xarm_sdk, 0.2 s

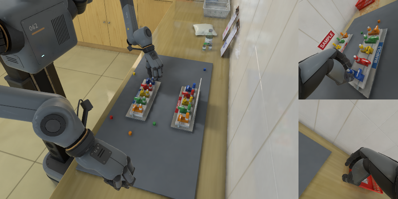R 611 -352 251, 1 1 -100, 100 3 1, 28, tips 17 24 123, 25 68 125, 6 69 124, -13 40 67. L 448 272 80, -1 0 -100, -88 48 1, 23, tips 17 -27 124, 25 -67 125, 6 -66 125, -13 -40 66. Base. Camera 786 -545 755, -29 66 -69, 92 40 0
right.set_servo_cartesian([611.3, -351.9, 250.9, 179.5, -0.4, 91.9])
right.set_gripper_position(244)
right.move_thumb(16.7, 24.5, 123.3)
right.move_index(25.5, 68.4, 125.1)
right.move_middle(5.6, 68.7, 124.5)
right.move_ring(-13.1, 40.2, 66.5)
left.set_servo_cartesian([448.3, 272.5, 79.7, 179.7, -0.1, -118.9])
left.set_gripper_position(201)
left.move_thumb(16.8, -27.1, 123.7)
left.move_index(25.3, -66.7, 124.9)
left.move_middle(5.6, -65.8, 124.9)
left.move_ring(-13.1, -40.3, 66.2)
base.move(0.0, 0.0, 0.0)

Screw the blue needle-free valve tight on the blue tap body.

right.set_servo_cartesian([611.3, -352.1, 250.8, 179.5, -0.4, 91.9])
right.set_gripper_position(245)
right.move_thumb(16.6, 24.5, 123.2)
right.move_index(25.4, 68.5, 125.0)
right.move_middle(5.6, 68.8, 124.4)
right.move_ring(-13.3, 39.8, 66.3)
left.set_servo_cartesian([448.9, 271.6, 79.6, 179.7, -0.1, -98.9])
left.set_gripper_position(200)
left.move_thumb(16.7, -27.1, 123.7)
left.move_index(25.7, -67.5, 124.9)
left.move_middle(5.6, -66.7, 124.9)
left.move_ring(-13.3, -40.3, 66.3)
base.move(0.1, 0.0, 0.0)
